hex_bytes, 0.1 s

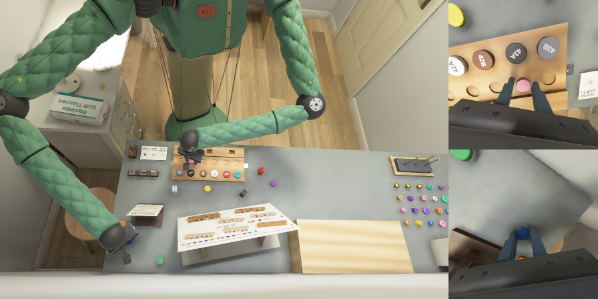R -275 1121 96, 0 100 0, -74 0 -67, 27. L -37 1114 455, 0 100 0, -91 0 40, 36. Base. Camera 1143, 10 90 42, 99 -10 0

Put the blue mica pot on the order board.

8257D677C8067FE80ED217F27C578A800800800ACC800800800
